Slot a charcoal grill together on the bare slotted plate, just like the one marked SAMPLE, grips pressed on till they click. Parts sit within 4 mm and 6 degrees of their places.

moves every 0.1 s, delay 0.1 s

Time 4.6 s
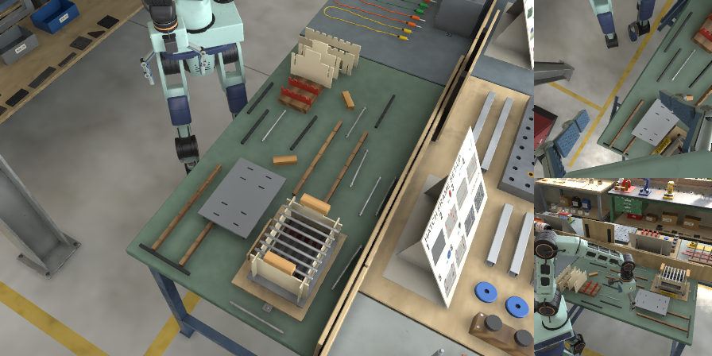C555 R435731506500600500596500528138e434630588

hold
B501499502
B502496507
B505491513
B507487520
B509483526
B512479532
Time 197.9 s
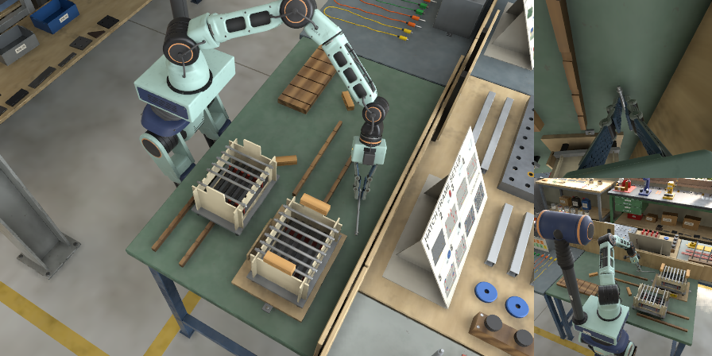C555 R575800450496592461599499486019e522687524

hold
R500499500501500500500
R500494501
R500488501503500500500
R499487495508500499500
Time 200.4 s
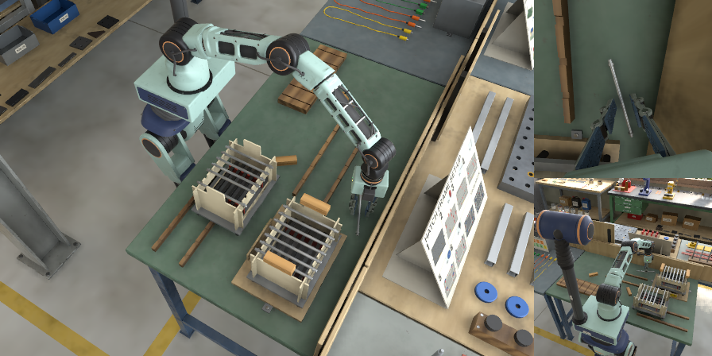C555 R574802435500600500598500482032e514695488

R500501500500500500490
R500501500500500500490
R500501500500500500490
R500500500500500500474
R500500500
hold
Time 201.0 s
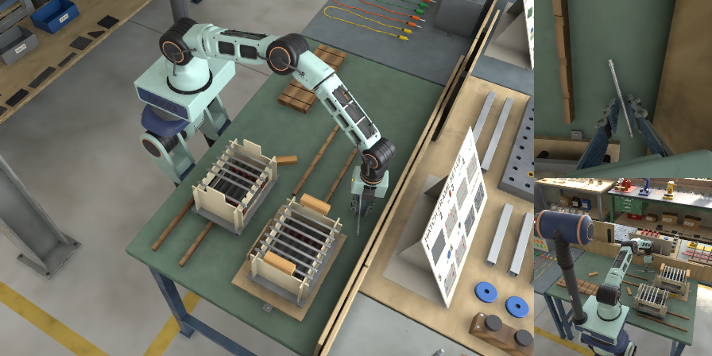C555 R574803435500600500598500482011e514695488

hold
hold
R500498500
R500490500
R500479500
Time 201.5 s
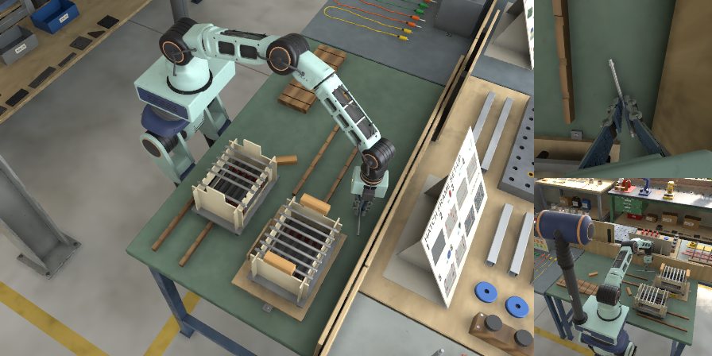C555 R574802435500600500598500482006e514694488

R500464500
R500452500
R499445501500500501500
R497444501500499501500
R491445501500497501500
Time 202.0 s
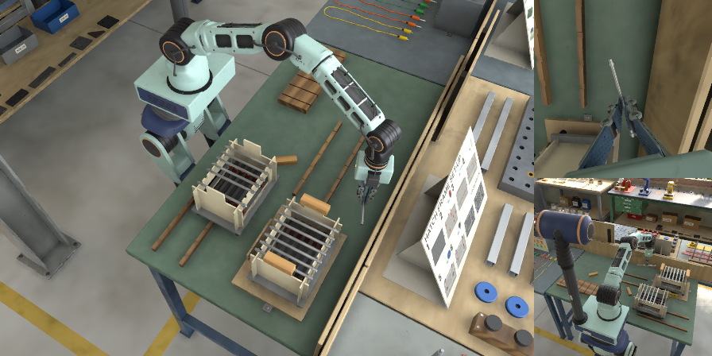C555 R574779435500600500598500483006e510680491

R484448500500495501500
R474453501501491500500
R464459501501487500500
R455469502500485501500
R449479502500483501500
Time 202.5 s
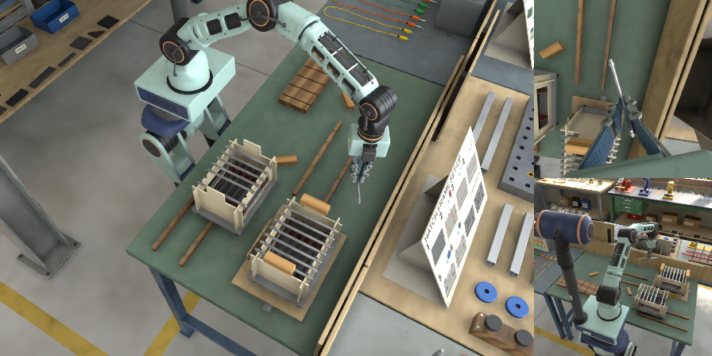C555 R560754435501600500600499499006e497659496

R445489502501482501500e468467510
R443495501501481501500
R444498502500481501500
R443499502500481501500
R443499502501481501500
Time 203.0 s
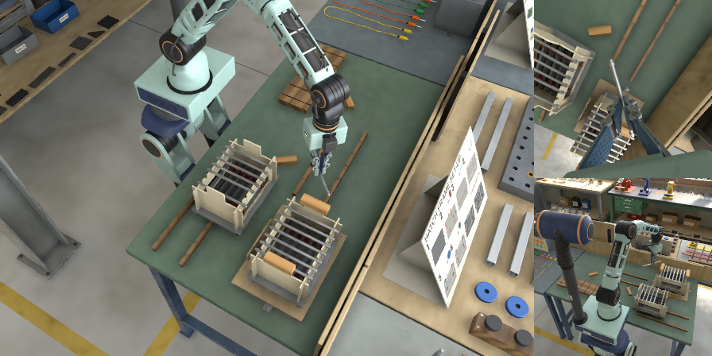C555 R531749436501600499594500533006e479643501

R444500502501481501500
R445500502500481501500
R445500502500481501500
R445499502500481501500
R445500502500481501500
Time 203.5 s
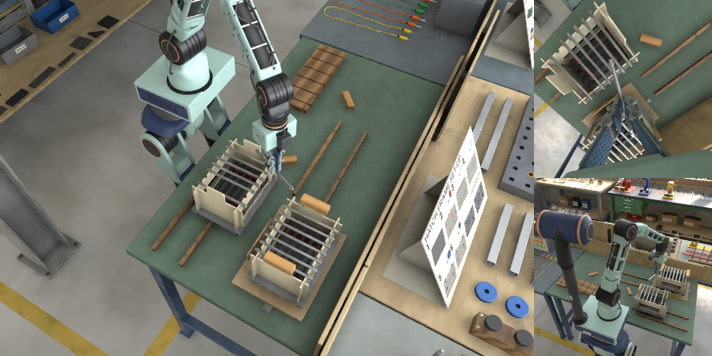C555 R500749437501600499576500565006e461634505

R445505502501481501500
R447513502501482501500
R458526501500486501500
R471537501500490501500
R485535501500494501500
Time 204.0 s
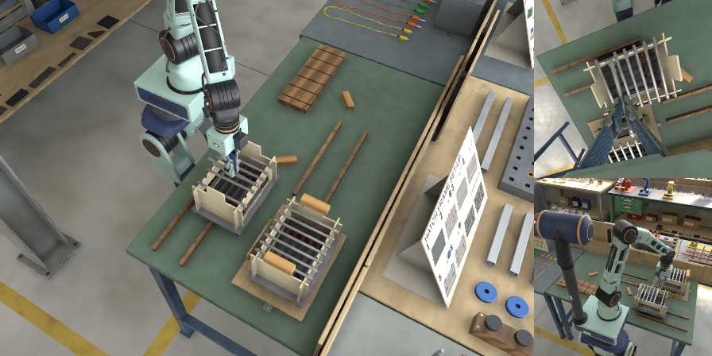C555 R474757438501600500553500585006e454633503

R494526500
R499511500
hold
hold
R500500500
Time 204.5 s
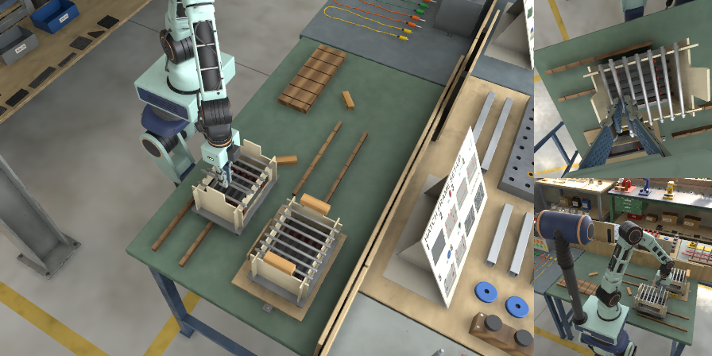C555 R471767438500600500550500587006e456635499

R500501500
R500504500500500501500
R500508499
R500510499
R500511500
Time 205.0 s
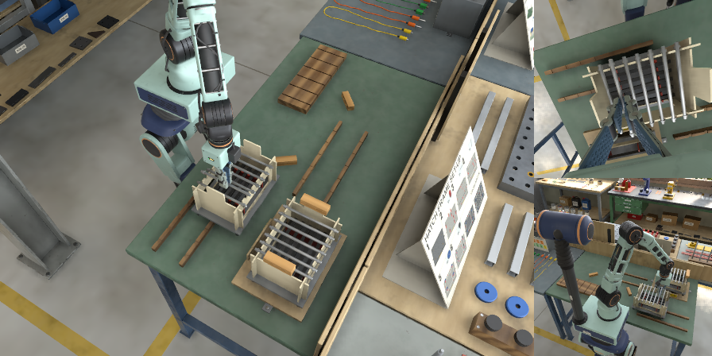C555 R471769438499600500550501587006e458636497

R500510500
R500509500500501500510
R500505500500501500507
R501501500500500500500
hold
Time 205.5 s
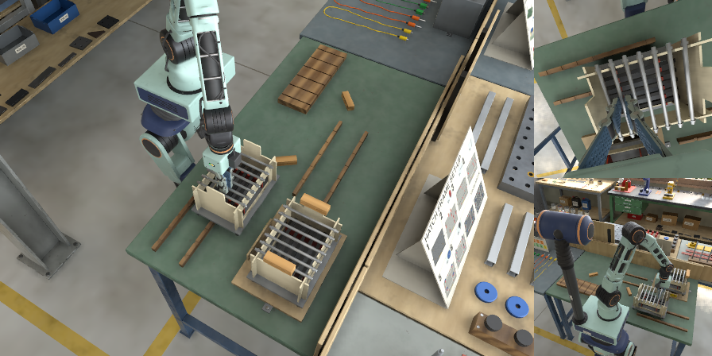C555 R471773438499600500551500586014e459637495

R500498500
R500491500
R502482502500499500500
R508470508500497500500
R516464516500494500530
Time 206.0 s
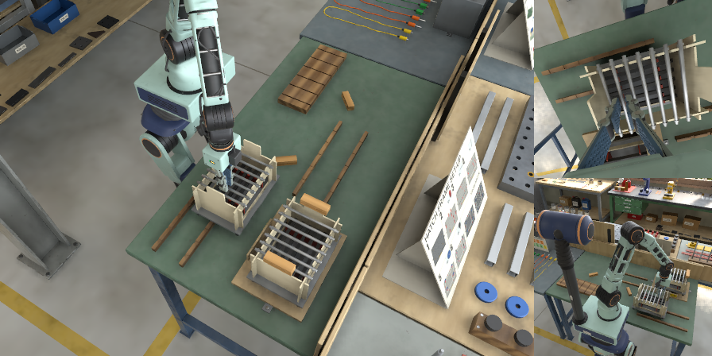C555 R472768439499600500550500587014e456634500

R527471527500489500500
R534484535501486500500
R538490538501485500500
R538492539501485500500
R538493540501484500500
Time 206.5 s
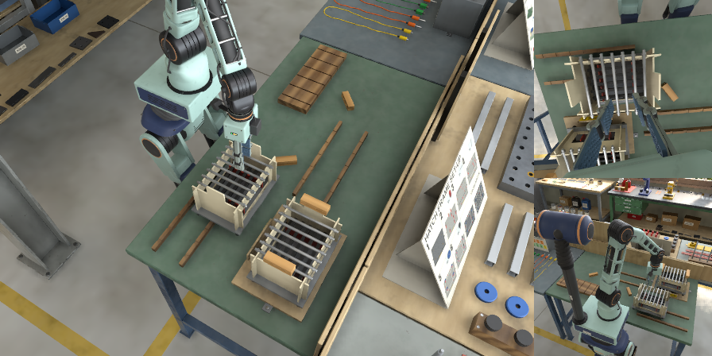C555 R488756455499600500529501596044e452630514

R538496539501484499500
R537503538500485499500
R537511537500485499500
R533523533501487500500
R528534528501489500500
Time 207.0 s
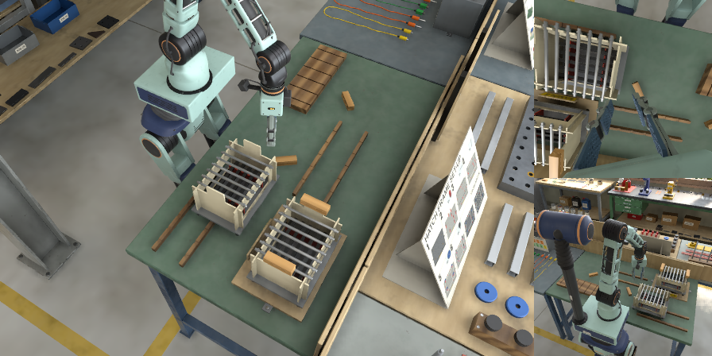C555 R508758476499600499500501600044e457631516

R520544520501492499500
R512550513501495499500
R505553506500497499500
R502551502
R500540500
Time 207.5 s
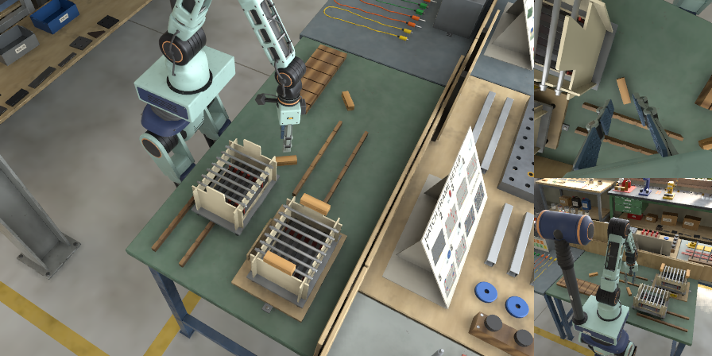C555 R516783484499600500489500599044e477640507

R499526499
R499512500
R500503500
R500500500
hold
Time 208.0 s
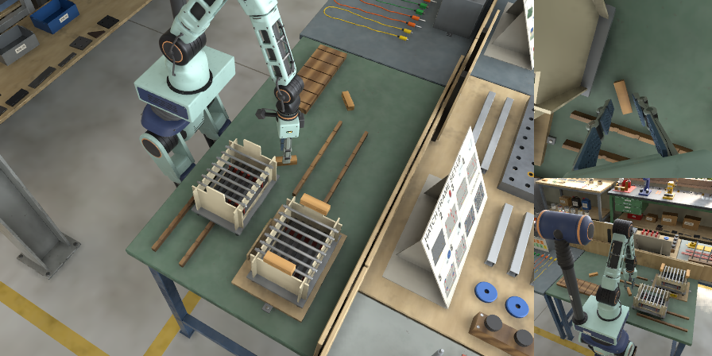C555 R516792484500600500489500599044e482644504

R500501500
R501505500
R501510500500499500500
R501515500
R501518500
R501516500
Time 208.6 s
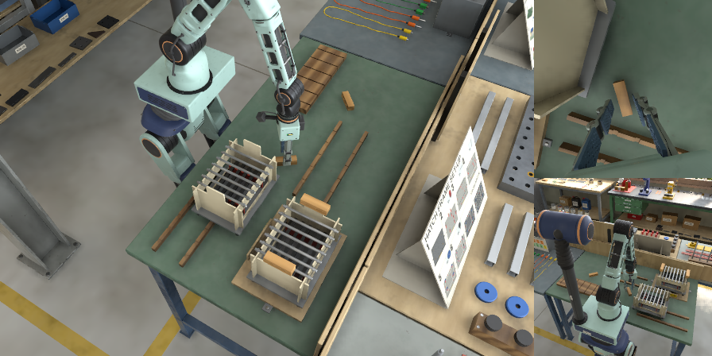C555 R516797484500600500488500599044e487648502

R500511500
R500505500
hold
hold
R500500500500500499460
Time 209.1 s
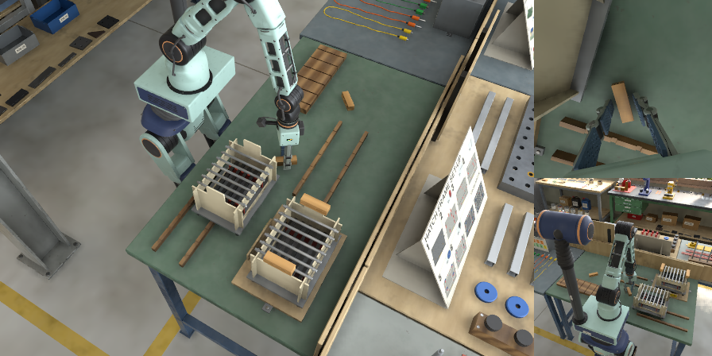C555 R516801484500600500488500599044e489649500

R500500500500500499460
R500500499500500500460
R500500500500500500464
R500500500
hold
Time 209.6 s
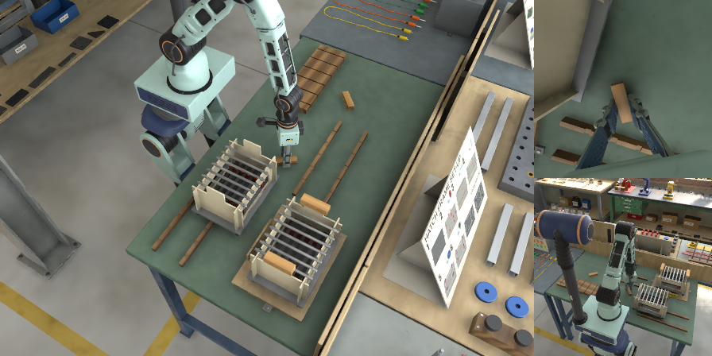C555 R516801484501600500488501599023e489649500

R500499500
R500491500
R500481500
R498467499500501500500
R495457498500503501500
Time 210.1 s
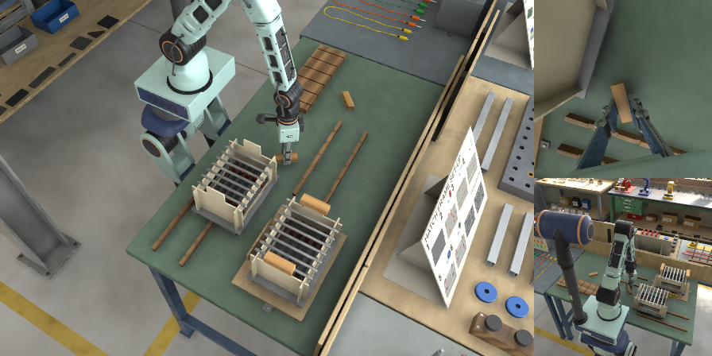C555 R516793484501600499489501599023e483644503

R491450496500506501500e463474524
R487449494500509500500e460476524
R483451491501512500500e459479521
R478455489501515501500e460484518
R476461487501517501500
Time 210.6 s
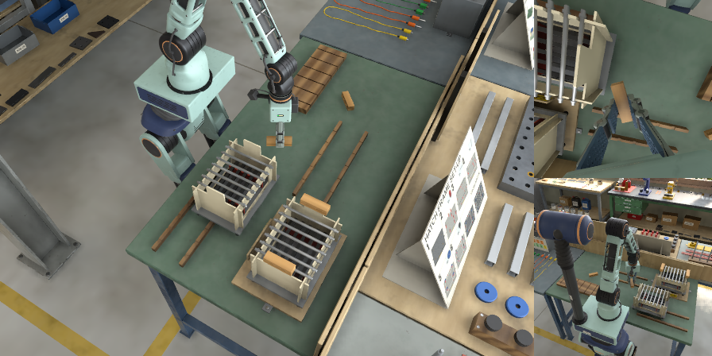C555 R508767480501600499507500600023e460632515

R474466487501518501500
R473472487501519501500
R473477486500519501500
R474483486500518501500
R477491488500516501500
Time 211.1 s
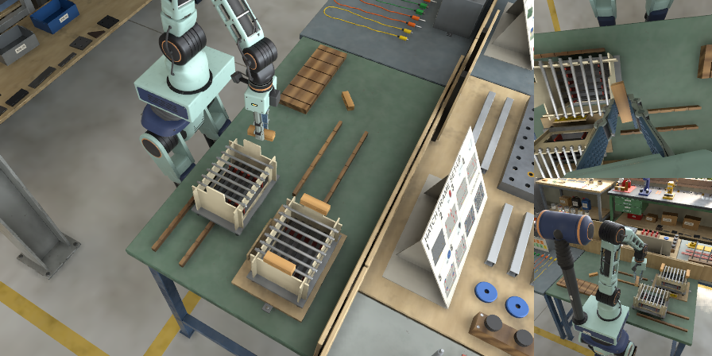C555 R494753473501600500540500591023e445628522

R485503492500511501500
R493512496500505501500
R498511498
hold
hold
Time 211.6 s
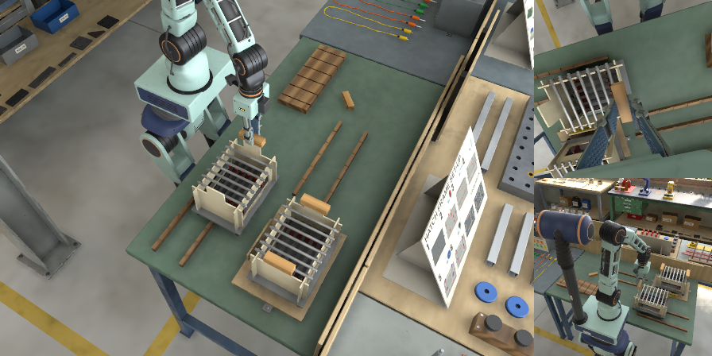C555 R490756470500600500550500587023e446628521

hold
R500501499502500500500
R501502498505500500500
R501504497509500501500
R502505496511500502500
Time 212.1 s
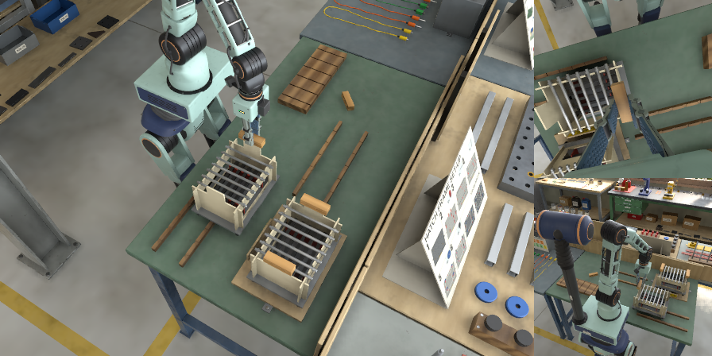C555 R490756470499600507550494586023e450629517

R501504496510500502500
R501503497506500501500
R500503499503500500500
R500503500
R501502501
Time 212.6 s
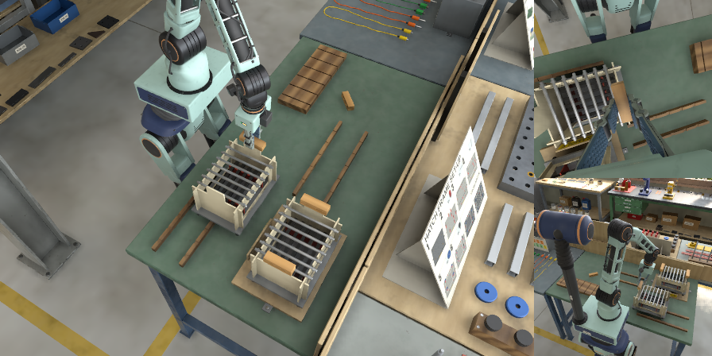C555 R491758469497598518550485585023e456631511

R502501503
R502500504
R502501504
R502501504499500500500
R501501505498499501500
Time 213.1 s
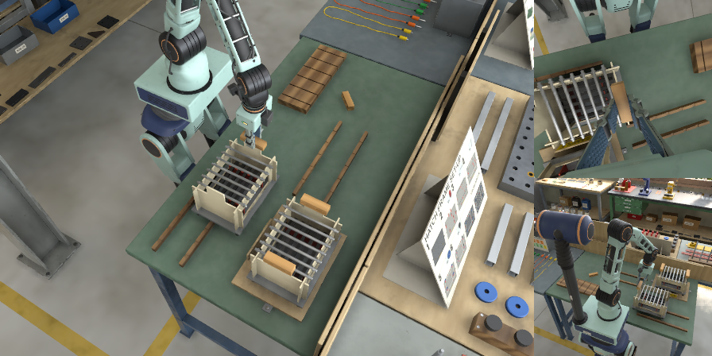C555 R491759470497599517550487585023e456631512

R500501504496499501500
R498502504493500500500
R496502503491500499500
R496501502492500498500
R497501501494500497500
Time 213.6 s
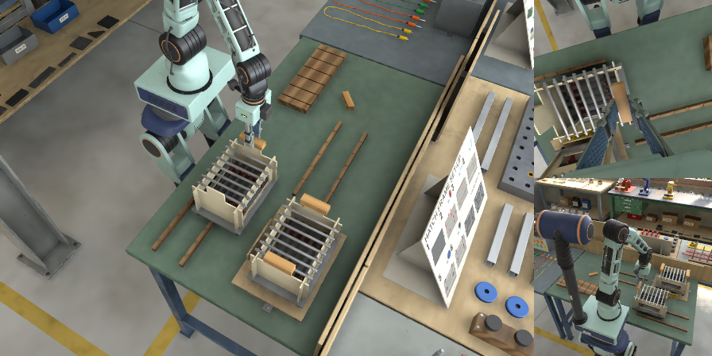C555 R490759471498600503550498586023e450629518

R498502500496500497500
R499502500
R500502500
R501502500
hold
